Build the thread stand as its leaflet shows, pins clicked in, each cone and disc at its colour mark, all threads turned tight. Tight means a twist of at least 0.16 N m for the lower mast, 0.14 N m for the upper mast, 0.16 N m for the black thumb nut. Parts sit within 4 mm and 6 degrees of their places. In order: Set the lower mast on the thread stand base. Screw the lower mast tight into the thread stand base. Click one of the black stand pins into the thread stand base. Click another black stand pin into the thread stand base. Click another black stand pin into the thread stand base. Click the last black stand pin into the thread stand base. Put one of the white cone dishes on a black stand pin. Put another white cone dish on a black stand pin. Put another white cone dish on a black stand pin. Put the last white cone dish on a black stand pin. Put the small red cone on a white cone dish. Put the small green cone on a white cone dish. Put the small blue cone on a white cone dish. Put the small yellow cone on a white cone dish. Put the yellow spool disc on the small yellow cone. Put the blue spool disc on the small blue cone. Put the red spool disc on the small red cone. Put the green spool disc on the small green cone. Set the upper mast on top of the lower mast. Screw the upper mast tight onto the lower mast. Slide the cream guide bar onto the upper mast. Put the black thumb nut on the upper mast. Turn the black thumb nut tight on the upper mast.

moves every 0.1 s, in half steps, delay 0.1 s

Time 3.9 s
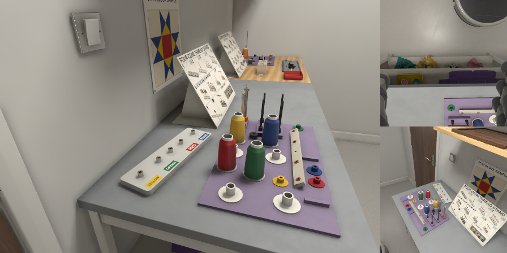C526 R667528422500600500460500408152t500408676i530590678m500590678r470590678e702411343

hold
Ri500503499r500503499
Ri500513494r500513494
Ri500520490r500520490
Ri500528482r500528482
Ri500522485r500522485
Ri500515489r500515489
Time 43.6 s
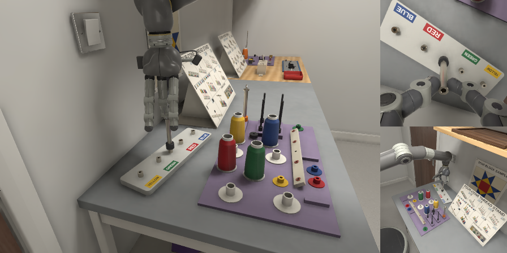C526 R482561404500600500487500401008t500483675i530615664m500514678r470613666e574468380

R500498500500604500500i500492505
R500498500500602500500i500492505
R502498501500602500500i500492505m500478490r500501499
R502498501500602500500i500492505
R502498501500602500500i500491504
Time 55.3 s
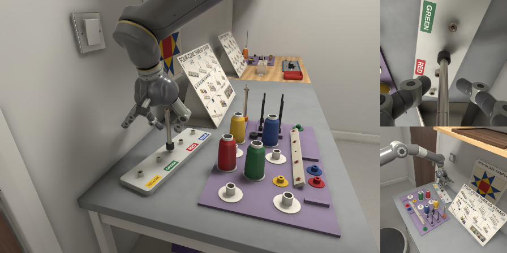C526 R481574404510593536404500528036t500469676i530625657m500529678r470622659e560471353

R506544496520432500500
R506540500511438500500
R504536500504444502500
R505530498501452503500
R506524500499462502500
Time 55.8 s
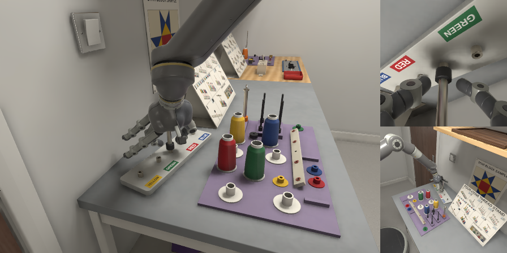C526 R482585403484587547405501468036t500469676i530625657m500529678r470622659e563461347

R504512502499478502500
R500504500
hold
hold
hold
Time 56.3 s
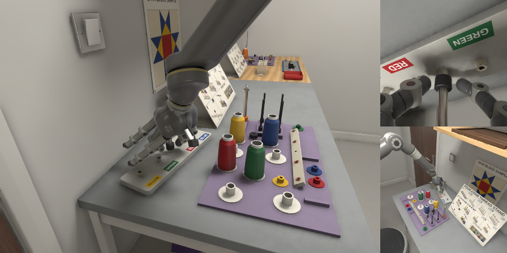C526 R482587403477587544411500455036t500469676i530625657m500529678r470622659e564459348

hold
R501500503
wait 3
Rt500504500m500496500r500503497
R500500500500502500500m500495500
Rt500504500m500495500
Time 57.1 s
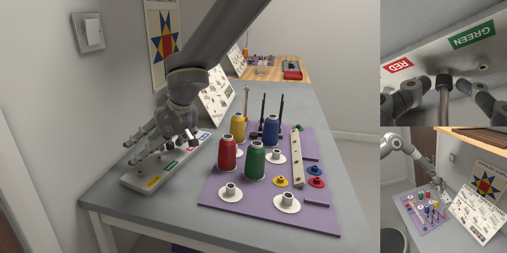C526 R482587404477587544411500455033t500471676i530625657m500527678r470622660e564459349

Rt500504500m500495500r500503497
R500498500500502500500t500504500m500495500
Rt500504500m500495500e501500507
R502500501t500504500m500500499
R502500501500502500500t500503499m500494498
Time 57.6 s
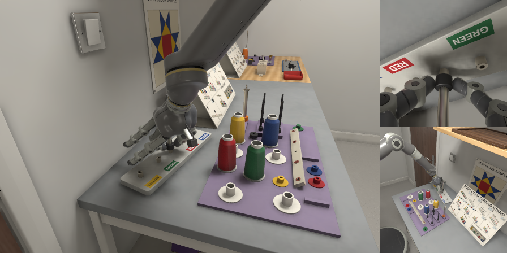C526 R482587404478587545410500457023t500476676i530625657m500522679r470621660e564459349

R500500500500510500500t500509496i500496503m500482493r500500499
R498500499500518500500t500516493i500493506m500470487r500497503
R498500499500526500500t500518493i500493506m500469486r500494505
R498498499500532500500i500492506r500493505
R498498499501534498500i500492506r500493505
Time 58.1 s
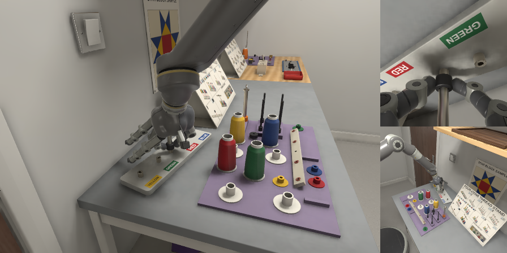C526 R482588404485587548404499472019t500478675i530618662m500520677r470616664e563462348

R498498499501536498500i500492506r500494504
R497498501500536500500i500492505r500494504
R497498501500536500500i500492505r500494504
R497498501500536500500i500493504r500494503
R497498501502536501500i500492504
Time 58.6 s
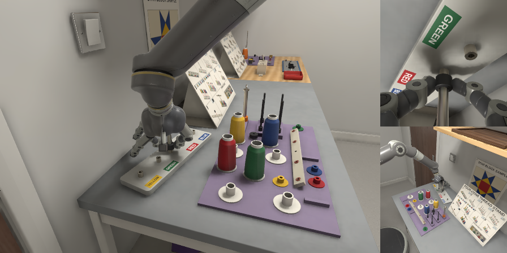C526 R481588404503587549400500506019t500478675i530606671m500520677r470606671e559472346

R499498502502534501500
R499498502500532500500i500494503m500471487r500495502
R499498502500530500500i500494503r500494503
R499498502500526500500r500493503
R500500500500516500500
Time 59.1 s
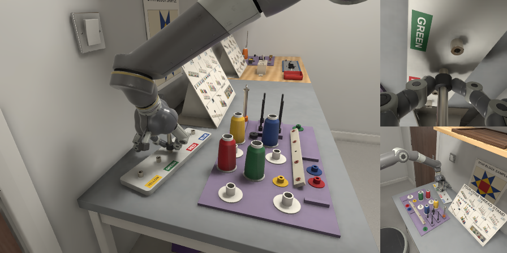C526 R481587404517587546406500535019t500477675i530597675m500519677r470599674e556485346

hold
hold
Rt500514494m500479491
R503498499t500505499m500492498
Rt500499500m500501500
R502494501t500498500m500502500
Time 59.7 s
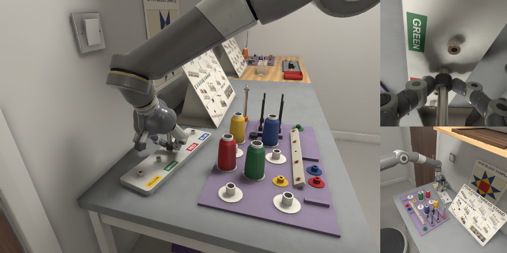C526 R481587404519587546408500538019t500477675i530595676m500520677r470595676e555488347

R499478502t500496500m500502500
R500456504t500495500m500503500
R505428509t500489500i500515492m500510500r500514493
R514410519t500492500i500519489r500517491
R536410533i500519489r500517490
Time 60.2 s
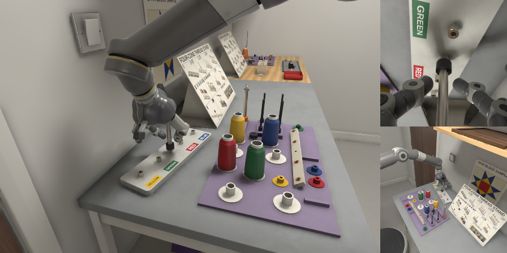C526 R481578405519587546408500539031t500471676i530597675m500525678r470598675e556482346

R560424543498500499500i500515489r500516489
R577442545494494504500i500512491r500513490
R582458543489488506500i500506495r500510492
R591466542484484506500
R594474539481482509500i500505496
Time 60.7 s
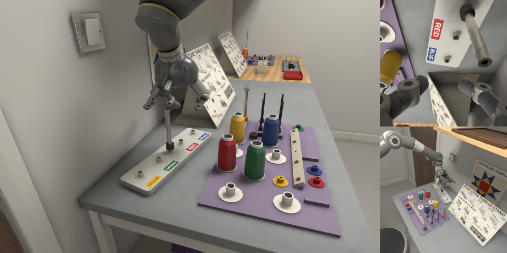C526 R498559416514589543406499534043t500466676i530620661m500532678r470622659e568453351

R597480537478480510500r500501499
R600484535476480510500
R600488535475480509500i500502498
R599492533475478507500
R601496529475478507500i500503497
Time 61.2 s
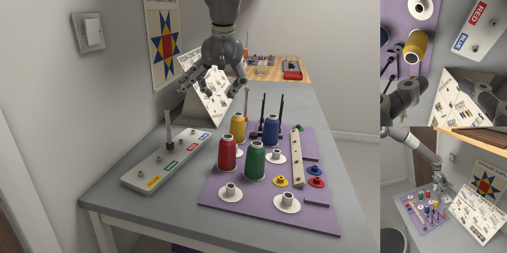C526 R524554425499597526401495516043t500466676i530623659m500532678r470624657e593430364

R603498528475480507500
R600500525476484505500
R595504521480486502500
R574508514484490502500
R552510506488494502500
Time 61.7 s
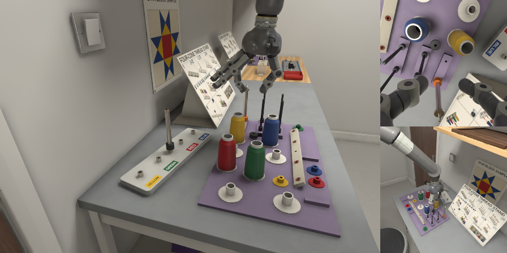C526 R551554432491599505400491499043t500466676i530622659m500532678r470624657e616423377

R529508503494496500500
hold
hold
R500500500
Rt500502500i500502498m500498500
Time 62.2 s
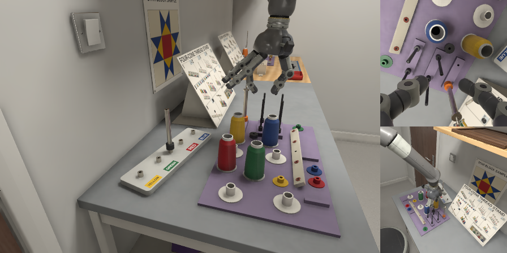C526 R559555433490599500401490496043t500466676i530622659m500532678r470624657e620423380

R500506500t500505500m500496500
R501516498e502506512
R501522498t500505500i500503497m500496500
R500524500t500505500m500496500
R500526500t500505500m500496500
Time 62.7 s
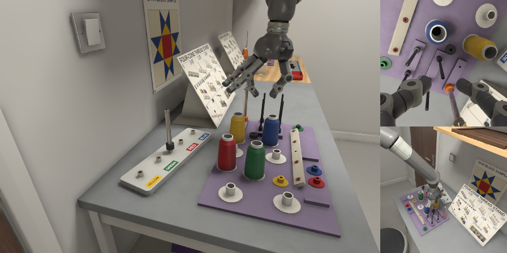C526 R559559433490600499401490496034t500471676i530621660m500528678r470624657e620425382

R501526498t500505500m500496500
R500524500t500505500m500496500
R500522500t500505500m500496500
R500516500t500505500m500496500
R500510500t500505500m500496500
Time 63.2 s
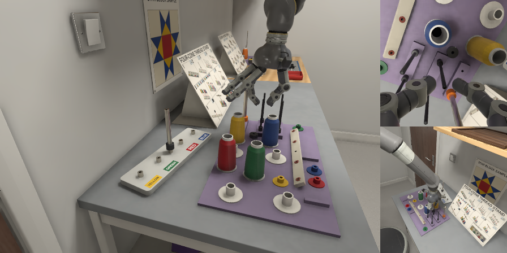C526 R559566432490600499401490496021t500478676i530621660m500522678r470624657e618428385

R500504500t500505500m500496500
Rt500505500m500496500
Rt500505500m500496500
R500500500t500505500m500496500
Rt500505500m500496500
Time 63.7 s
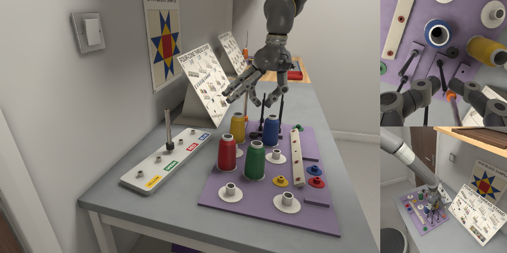C526 R559567432490600500401490496009t500484676i530621660m500517678r470624657e618428385

Rt500505500m500496500
Rt500505500m500496500
Rt500504498i500503497m500494497r500499501
Rt500509495i500499500m500484492r500494505
Rt500515492i500496503m500475487r500493506
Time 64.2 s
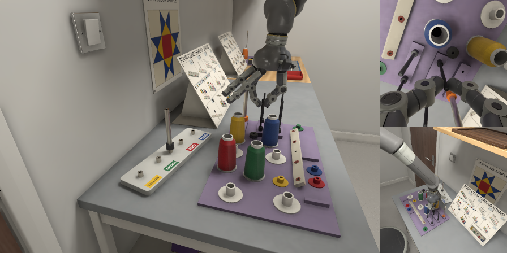C526 R559567432490600500401490496002t500488676i530620661m500514678r470624658e618428385

Ri500494505r500492506
Ri500495504m500476489r500492506
Ri500496503r500492506
R501500498r500492505
Ri500497502r500492505
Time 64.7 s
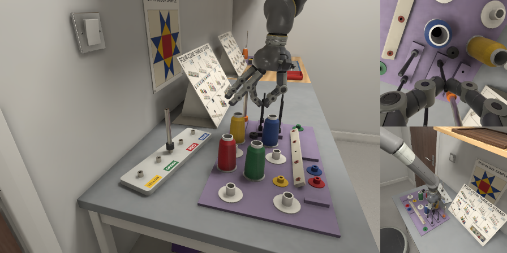C526 R559567432490600500401490496000t500489675i530611668m500513677r470612667e617428385

Rr500492505
Ri500498501r500492505
Rr500492505
R500492500i500498501r500494503
R500472500i500496502r500496502
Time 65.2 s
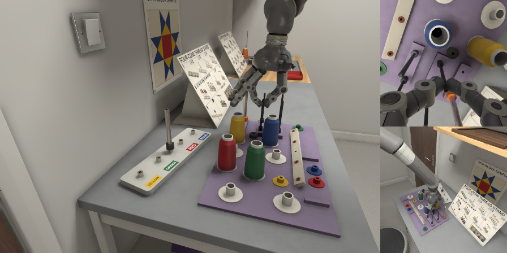C526 R559567432490600499401490496000t500489675i530607670m500513677r470600674e618428385

R496446498
R488420497i500496502r500498501
R474408495500502500500i500495502r500498501
R450410490
R426424484i500495502
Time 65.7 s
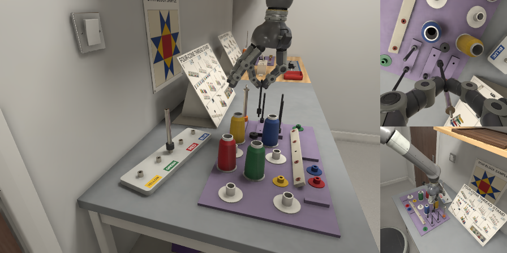C526 R555548431490599500401490497000t500489675i530601674m500513677r470596676e621422378

R408446481498502499500i500495502r500499500
R398466479
R392486479500502500500
R390502478500502500500
R390514478500502500500
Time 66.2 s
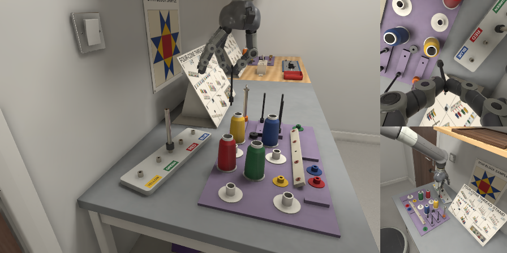C526 R528537426490600500400490498000t500489675i530595676m500513677r470595676e610425375

R392524479
R396534478
R402544481501502503500
R409550484
R424550485
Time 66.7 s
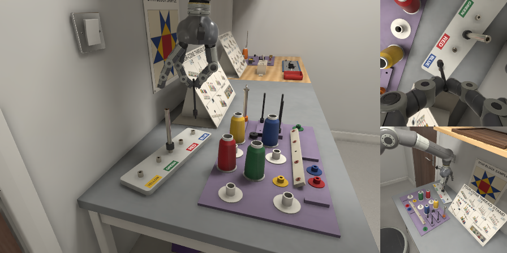C526 R500546420491600499400491500000t500489675i530595676m500513677r470595676e590441377

R448544489
R474532495
R491514501
hold
hold
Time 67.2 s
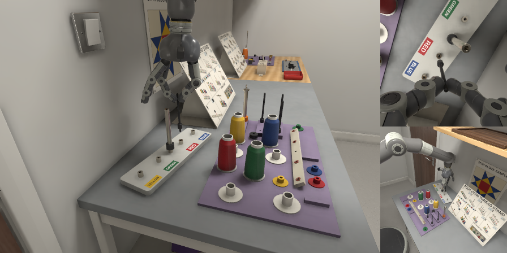C526 R490554418490600500400490500000t500489675i530595676m500513677r470595676e580453377

hold
hold
R501508498
R502516496
R502522494
R502522496
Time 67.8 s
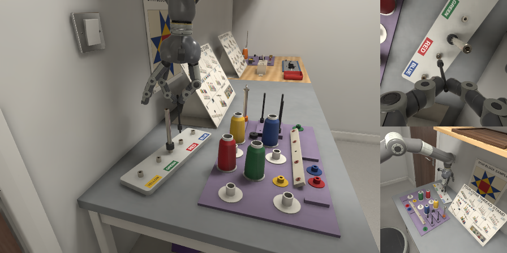C526 R490556417490599500401490500000t500489675i530595676m500513677r470595676e580453378

R501516498
R500512500
R500510500
R500510500
R500510500
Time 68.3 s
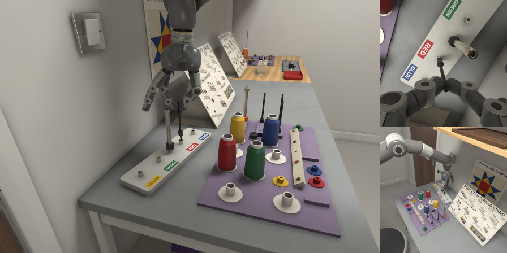C526 R490561417490599500401490500000t500489675i530595676m500513677r470595676e580455378

R500508500
R500504500
hold
hold
R500510500
R503518499
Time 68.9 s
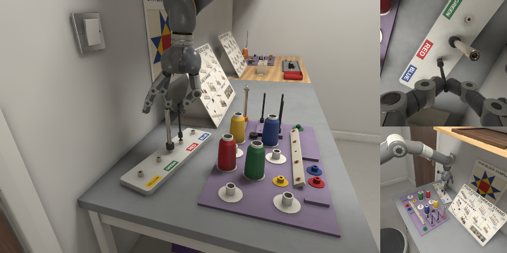C526 R490562417490599500401490500000t500489675i530595676m500513677r470595676e579455378

R503522499
R500522500
R500524500
R503526499
R503522499
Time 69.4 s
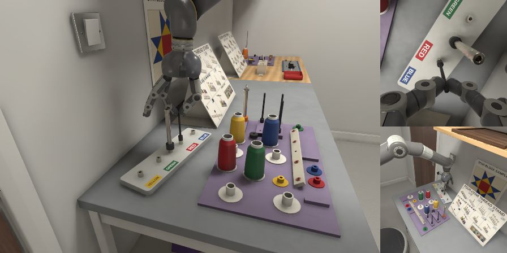C526 R490565417489599500401489500000t500490674i530595676m500513677r470595676e579457379

hold
R502514501
R502506501
R502502501
R501498498
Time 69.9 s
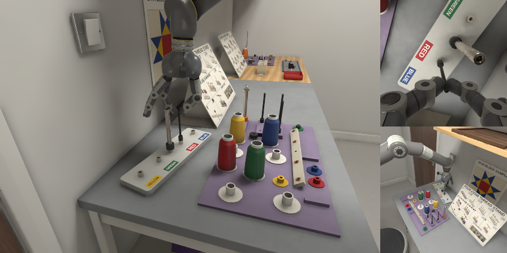C526 R490565417489599500401489500000t500490675i530595676m500513677r470595676e579457379

hold
R500500500
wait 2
Rt500507497m500487495
Rt500501500m500499500
Rt500498500m500501500
R501498503t500497500m500503500
R503494519t500496499m500503499
R507484535t500490500i500508496m500508500r500508496
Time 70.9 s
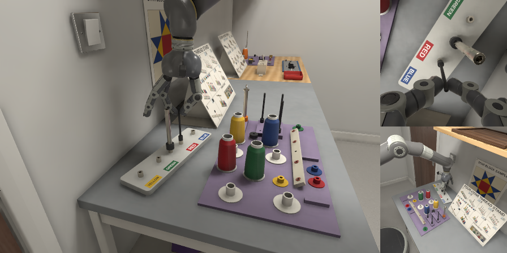C526 R490565417490599500401490500004t500487675i530595676m500515678r470595676e579456379

R530470543t500486500i500516491m500511500r500517491
R554456542t500487501i500517491m500509501r500517490
R576448541i500516490r500516489
R590450538i500513491r500514490
R599458537i500511491r500511491
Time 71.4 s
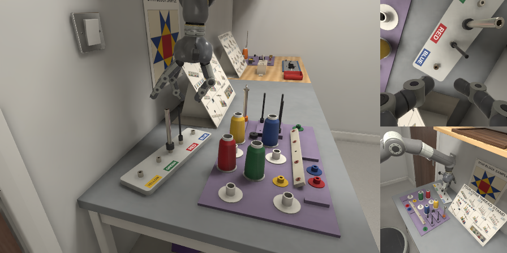C526 R501556428489599500401489500029t500473676i530613667m500526678r470612666e587449382

R602462536499504497500i500508493r500507494
R600470531499514497500e564452503
R596476529499526497500r500502498
R591482527498540499500
R582488526500548500500
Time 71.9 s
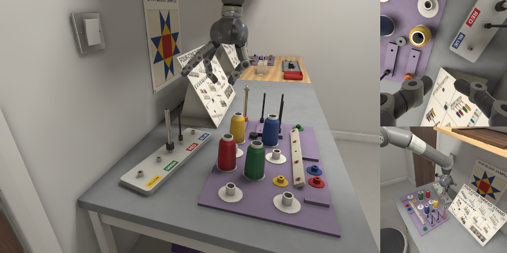C526 R528546437490599501401490510031t500472676i530624657m500526678r470624657e605433383

R579494522499552497500i500501500
R579500524499554497500
R579506524501554498500
R578514522500554500500
R570528519500550500500
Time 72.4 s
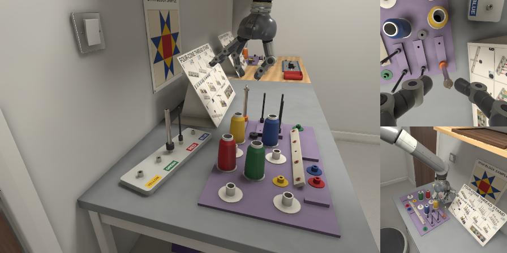C526 R551545445492599506418490557031t500472676i530625657m500526678r470624657e614425378

R562540517499542497500
R540542513499530497500
R519536506500520500500
R506522500
hold
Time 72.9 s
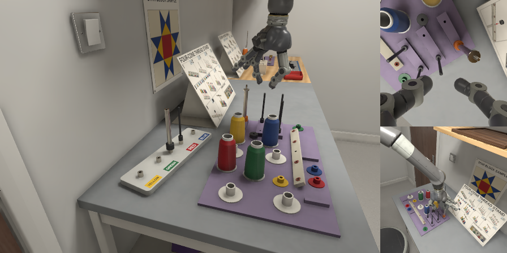C526 R565555449494600508443490582031t500472676i530625657m500526678r470624657e614426379

hold
hold
R500510500t500505500m500495500
R500522500
R500530500m500495500
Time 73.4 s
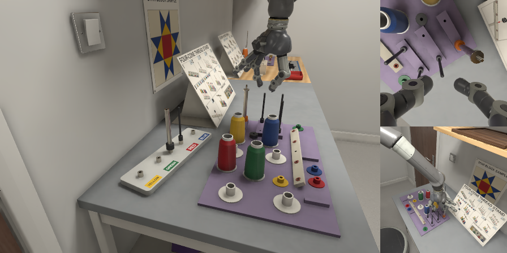C526 R565557448494600508444490582027t500473676i530625657m500524678r470624657e614426380

R500532500t500505500m500495500
R500532500t500505500m500495500
R500530500m500495500
R500522500t500505500m500495500
R500514500t500505500m500495500
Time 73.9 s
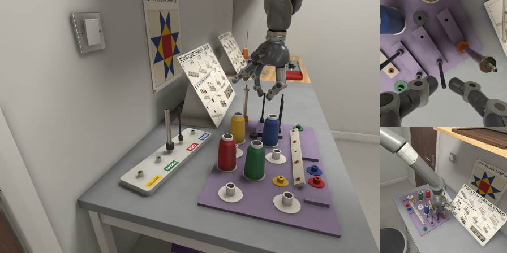C526 R565566449494600508444491582013t500480676i530625657m500517678r470624657e611430383

R500506500m500495500
Rt500505500m500495500
Rt500505500m500495500
Rt500499500m500499500
Rt500505497i500498502m500490495r500498502
Rt500511495i500495505m500480490r500496504
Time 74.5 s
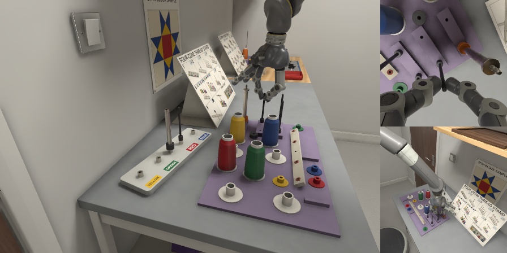C526 R565567449494600508444490582003t500485676i530625657m500512679r470624657e611431384

Rt500517492i500492507m500475486r500493506
Ri500492507m500476488r500492506
R500496500i500492506r500492506
R500476500i500491506r500492506
R498452499i500493505r500492505
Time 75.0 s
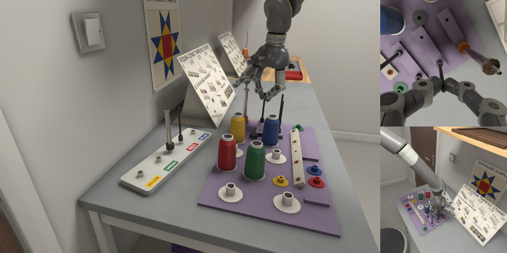C526 R565567449494600508444490582000t500486675i530616665m500510677r470616664e611431384

R489424491i500492505r500492505
R473410482501502498500i500492505r500492505
R448412469r500492505
R428426455i500495503r500492505
R414446447i500496502r500491504
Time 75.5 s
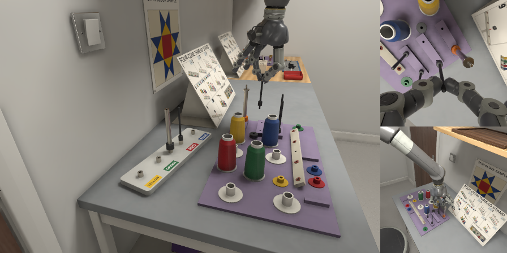C526 R558547445494599509445490583000t500486675i530604672m500510677r470604671e613423374

R405460443500502500500
R400476439
R398488438i500498501r500498501
R400496439
R400502439499502502500
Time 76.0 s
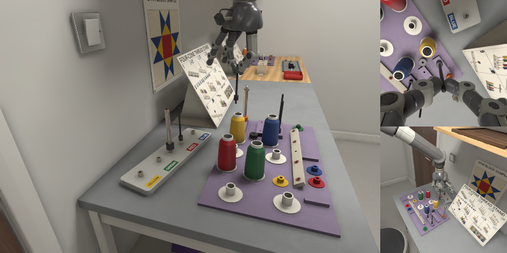C526 R533537429495599509445490583000t500486675i530600674m500510677r470595676e604424366

R400510439
R401516437500502500500
R402520439
R402524439
R404530440
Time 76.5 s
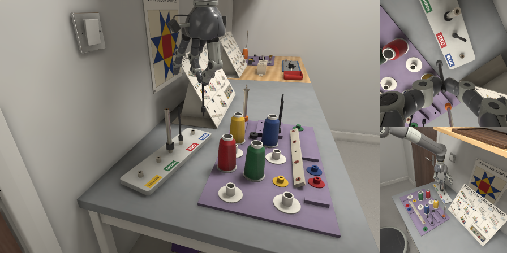C526 R505540411495600509447490584000t500486675i530599675m500510677r470594676e588433361

R406534441
R410540445499502502500
R419542451
R439540464
R462532477
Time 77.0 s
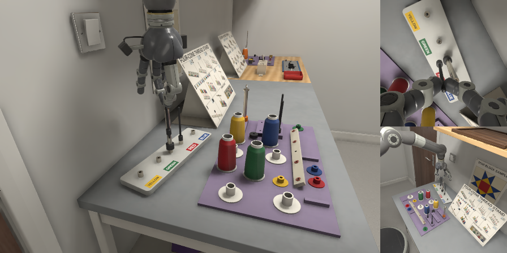C526 R480550396496600508448491585000t500486675i530599675m500510677r470594676e571451357

R484518491
hold
hold
hold
R496508498
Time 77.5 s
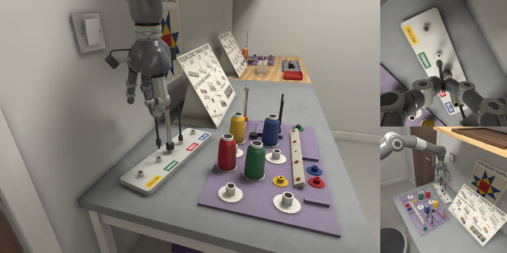C526 R475554392495600508448490585000t500486675i530599675m500510677r470594676e567457356

R494516498
R494520498
R496520500
R498518499
R500514500
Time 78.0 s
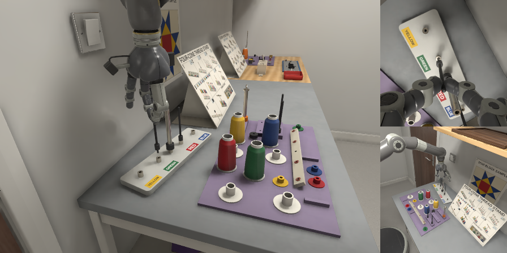C526 R474558392495600508448490585000t500486675i530599675m500510677r470594676e566459356

R500510500
R500510500
R500510500
R502508501
R502504501
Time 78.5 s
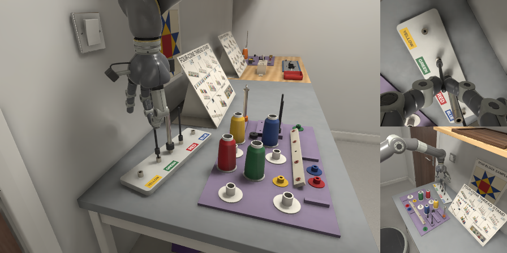C526 R473562392495600508448490585000t500486675i530599675m500510677r470594676e565461356

hold
hold
R500508500e501504507
R500516500
R500522500
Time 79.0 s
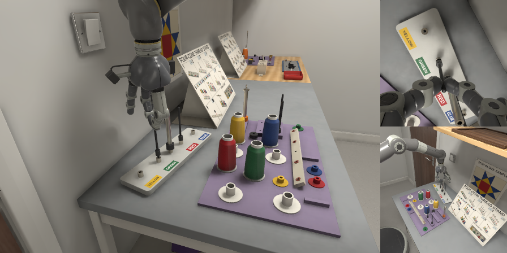C526 R474563392495600508448490585000t500487675i530599675m500510677r470594676e566461357

R500524500
R502524501
R502526501
R502524501
hold
